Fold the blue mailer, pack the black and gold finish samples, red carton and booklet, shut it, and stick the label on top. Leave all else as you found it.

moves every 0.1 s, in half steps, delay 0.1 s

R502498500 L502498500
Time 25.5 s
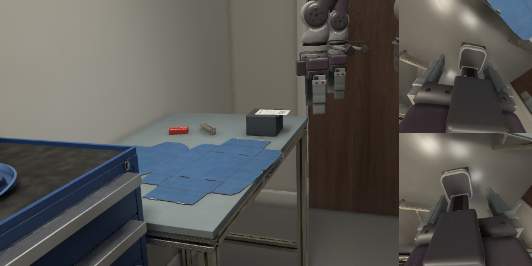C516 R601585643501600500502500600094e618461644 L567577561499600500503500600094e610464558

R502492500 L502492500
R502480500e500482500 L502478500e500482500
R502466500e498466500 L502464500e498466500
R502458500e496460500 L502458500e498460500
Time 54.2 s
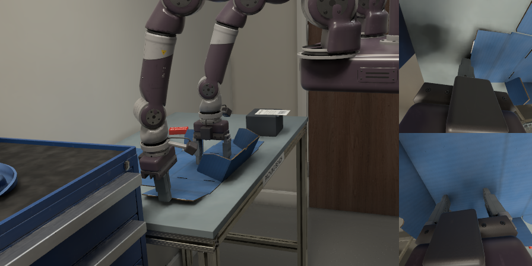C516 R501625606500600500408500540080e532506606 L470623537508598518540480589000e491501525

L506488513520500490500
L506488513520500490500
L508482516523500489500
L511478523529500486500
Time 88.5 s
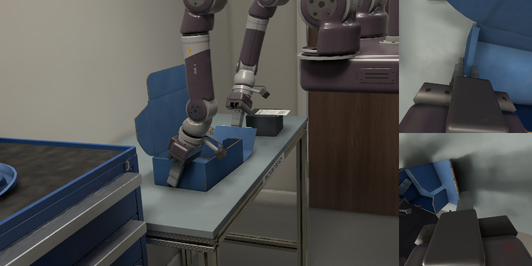C516 R518613643477586454537552577000e554502651 L474623566461590520546500589013e503502551

R492532479500500500500
R496544487513500494500 L498512501503500505500
R499550489525500488500
R497534495532500484500
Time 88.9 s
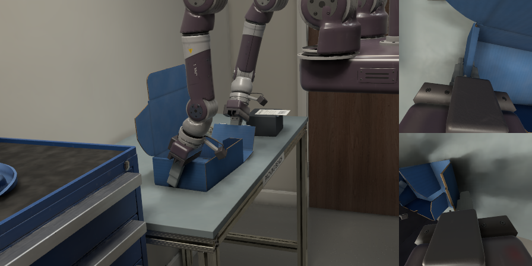C516 R517622640481590462540543581000e550506646 L474624566461590520546500589013e503502551

R496522493534500483500
R493512486534500483500
R489504478531500485500
R489492483512500497500
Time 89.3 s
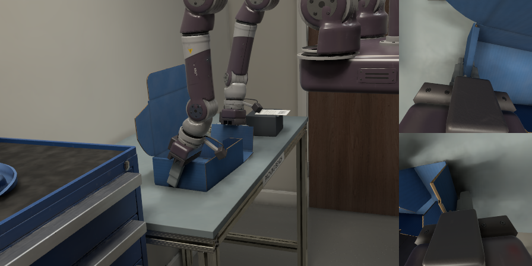C516 R516625638492598484544518588000e542504636 L474624566461590520545500589013e503502551

R496484491488500508500
R497476495475500512500
R496472493473498513500
R492468488477498511500e516490523
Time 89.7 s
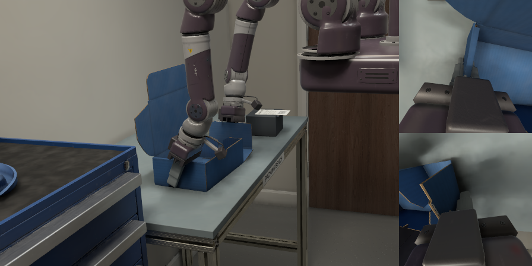C516 R515621636485594471541533585000e547502640 L474623566461590520546500589013e502502550

R492468484482500509500e510486515
R490466480489500505500e503478501 Le504516503
R490462476
R488456475502500499500
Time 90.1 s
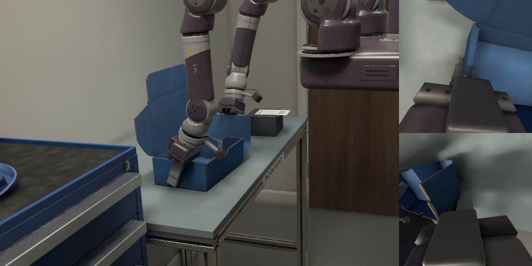C516 R513613632481591463540542582000e547497640 L474623566461590520546500589013e503502550

R488452475504500498518
R486462471505500497500
R483480466507500496540
R484490468507500496534
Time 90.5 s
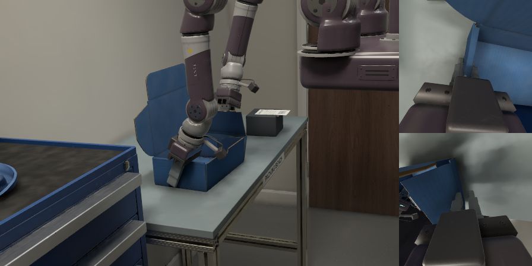C516 R510606626483593467541537583046e546489633 L474623566461590520546500589013e503502550

R488492475505500497500
R493494486504500498500
hold
hold
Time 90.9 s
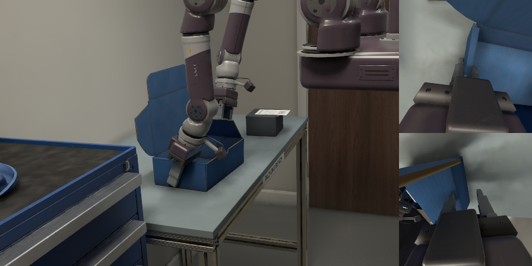C516 R508605623485594470541534585052e544488630 L474623566461590520546500589013e503502551

hold
R493502477502502499503
R483504457507502496500
R484510459518500491500
R489516472525500488500
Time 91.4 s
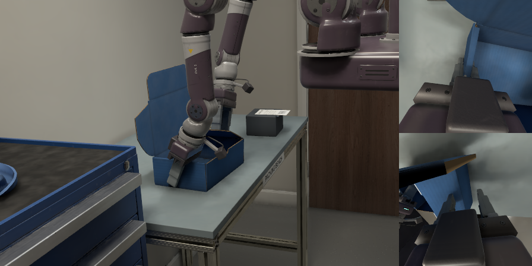C516 R506605618487596474543529586054e541487623 L474624566461590520546500589013e503502551

R495516485523502489500
R496514493520502490500
R498514496520500490500
R499514498520500495500
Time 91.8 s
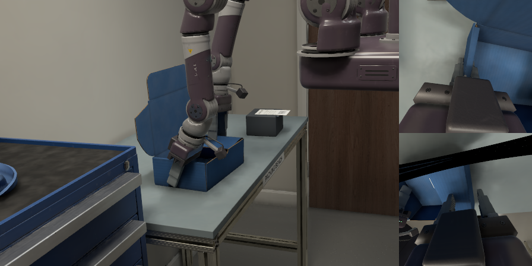C516 R505608615495599490545511589055e535488615 L474624566461590520546500589013e503502551

R493520499517500507500
R488526499513500518489
R487524500508500521500
R487520502503498521500
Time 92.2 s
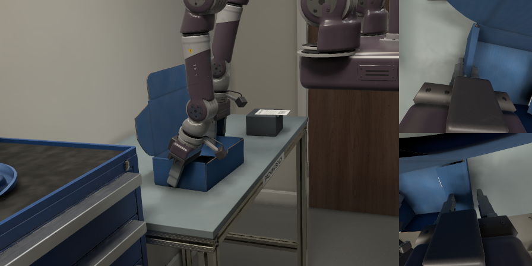C516 R503613614488599501545504589044e534491611 L474624566461590520545500589013e503502551

R490520503503498521492
R492520506503498521500
R489526505504498522500
R489526505506498522496
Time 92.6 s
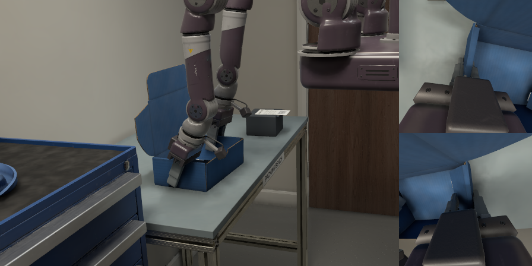C516 R501617615473596503542509590037e534495611 L473624566461590520545500589013e503502551

R494518505511500517500
R496512502514504511500
R497512504515506508500
R497512504518506509500
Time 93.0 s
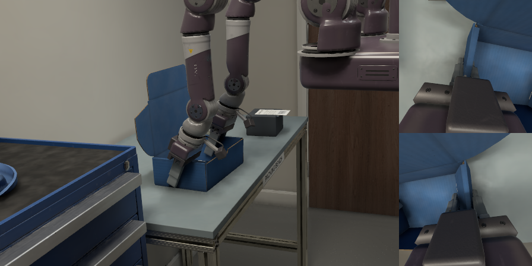C516 R500619616462592512543506590034e534499608 L473624566461590520545500589013e503502551

R497510504518506509500
R499504507514506502500
R503498510513508496490
R506496517513508494490
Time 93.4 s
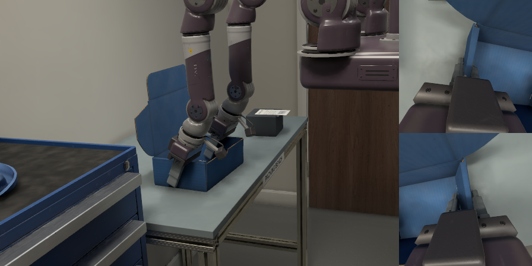C516 R499620617460588524546497589035e533501603 L473624566461590520545500589013e503502551

R510500520513508494490
R508502516513508494490
R505502511509506496490
R504508507507504496490
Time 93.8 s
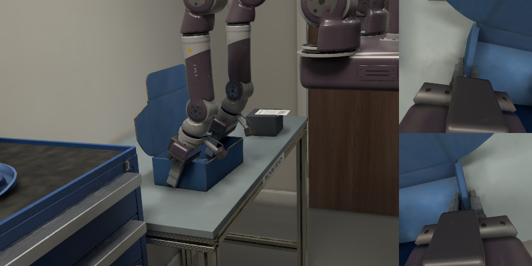C516 R500619619462588528548494587023e533501603 L473623566461590520545500589013e503502551

R504516507
R502518504
R502524504
R502528504
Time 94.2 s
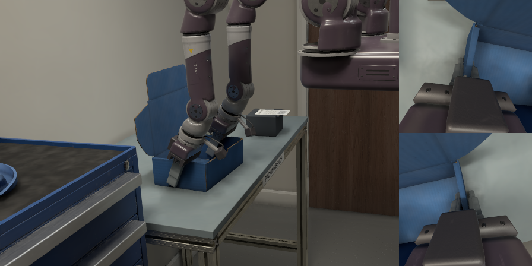C516 R500620619461588528548494588020e533502603 L473624566461590519545500589013e503502551

R501528502
R502530504
R502530504
Re513534485
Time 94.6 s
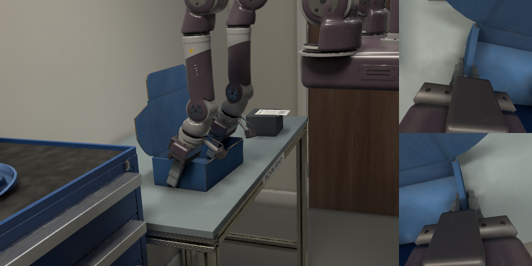C516 R501622619463589527548494588018e533503604 L473623566461590519545500589013e503502551

hold
hold
hold
R499528503
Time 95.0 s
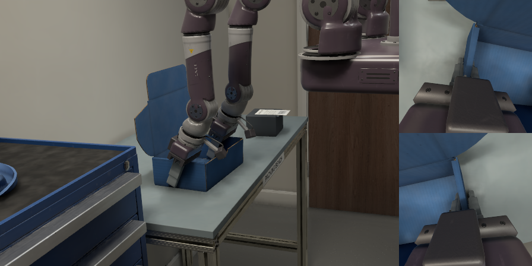C516 R501622619463589526548493588018e535503604 L473623566461590519545500589013e503502551

hold
R499530503
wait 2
R499514507
R497500508510504502492
R497490508
R497482508
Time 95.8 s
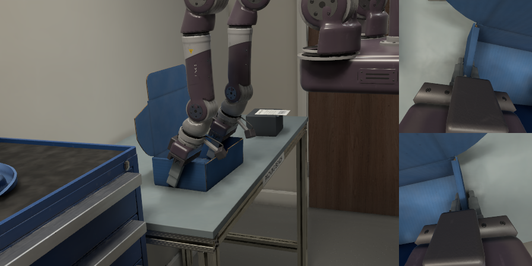C516 R501622619464589527548493588018e535502603 L473623566461590520545500589013e503502551

R498486505
R498494505504502503507
R498502505
R500508504503502501500
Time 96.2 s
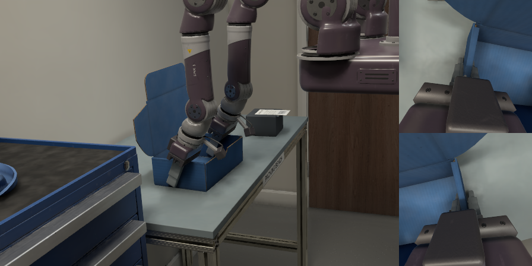C516 R500620620463588529548491587017e535502603 L473623566461590521545499589013e503502550

R500512504
R500516504
R499516503
R499520503
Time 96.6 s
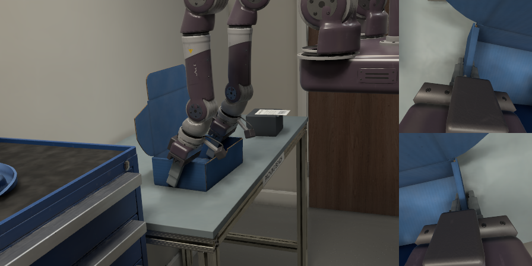C516 R500622620463588529548492587017e535503603 L473623566461590520545500589013e503502551

R500524504
R500526504
R500526504
hold
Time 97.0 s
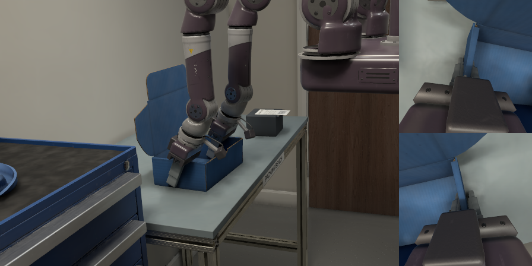C516 R500622620463589528548492587018e535504604 L473623566461590520545500589013e503502551

hold
hold
R496510500496496506490 L498502501503500505500
R490498498487490511500 L495496504503498505500
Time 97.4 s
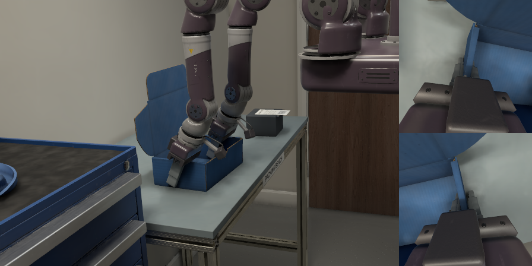C516 R501622620464589527548493588017e535503604 L473623566461590520545500589013e503502551

R483496515489492510500 L486494522
R481500538496496506492 L481494543502500504500
R475502559502498504486 L475496559
R470502570 L470498570
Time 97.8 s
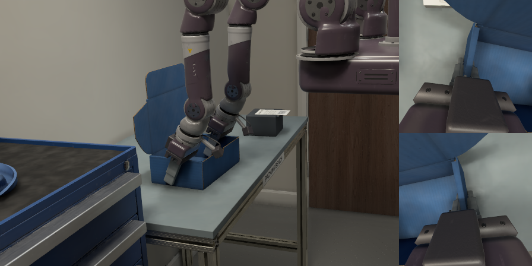C516 R497622625459589520544500590014e536503613 L470623571460589520544500590013e504502555

R467502574501500502500 L467500574
R466502575 L466498575
R467502574 L466498575
R469502573 L469498573
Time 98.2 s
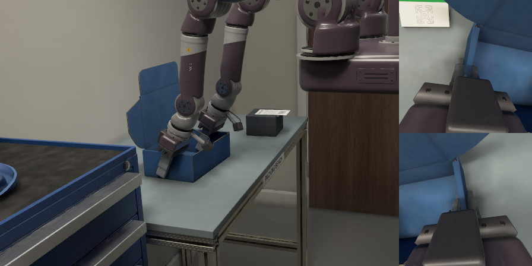C516 R489622641459589520544500590013e537506624 L463623587460590519544500590013e506506563

R474502564 L472498565
R478502551 L476498552
R490502529 L488498530
R498502510 L496498511
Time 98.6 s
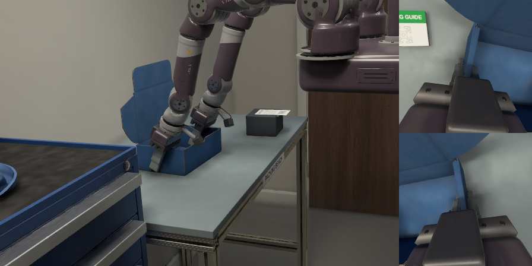C516 R484622653459589520544500590013e538509630 L457623599460590519544500590013e505509568

hold
hold
R498502501500500500532 L494496505507504501532
R496500502498500501500 L490492507515506499500
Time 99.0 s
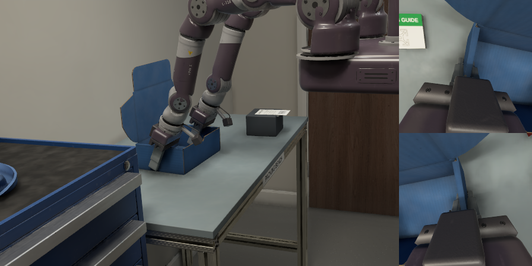C516 R484622653458589520544500590013e538509630 L457623600460589520544499590013e505509568

R503482501498498501500 L498472501515506499500
R514442493498498501500 L515440490
R527414491498498501528 L526412489502502499508
R534410497497496499500 L530404488499502498500
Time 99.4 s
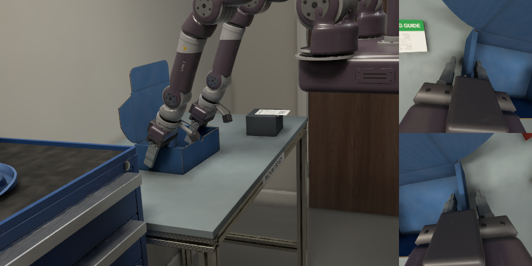C516 R485614653457589519543502590060e541498630 L458614599461588528547493588053e511501560

R534428506497496495500 L523416489498502496500
R529456517499496489500 L512440492497500495500
R522478523501494488500 L504458494497500495500
R522484523501494488500 L502464495496500495500
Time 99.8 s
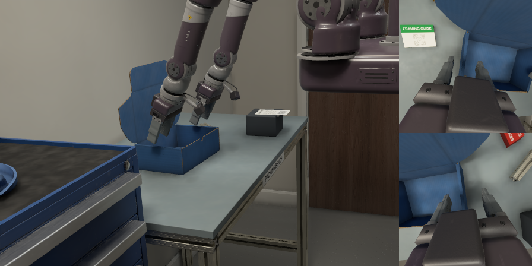C516 R491601655461591517540500592073e545487632 L461598598463589527547493588053e514487558

R525482523501494488500 L502462495495498494500
R524480526501494488500 L504460494496498495500
R527482527500494487500 L502466490496498495500
R529484528498492487500 L497476484497494495500
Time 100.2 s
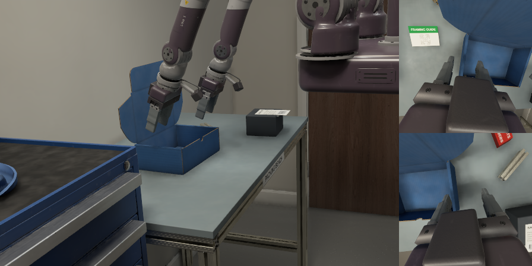C516 R496597660468593516536496593073e546483636 L461590597466591524546493588053e515480557

R527484527498492487500 L493484477497490495500
R524484526498492487500 L492486475497490495500
R527484527497492488500 L492486475497490495500
R527486527497492488500 L492486475497488495500
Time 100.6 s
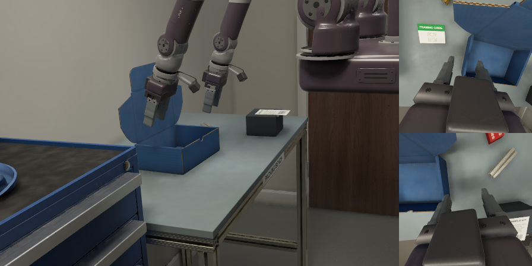C516 R502594666476596513529495596073e549480640 L459586592469593520540493591053e515478554

R531482532497490486500 L490486467498482492500
R550470556492482479500 L477490435498456487500
R566462575488476475500 L465494406497432486500
R566464570488478475500 L460496391497420486500
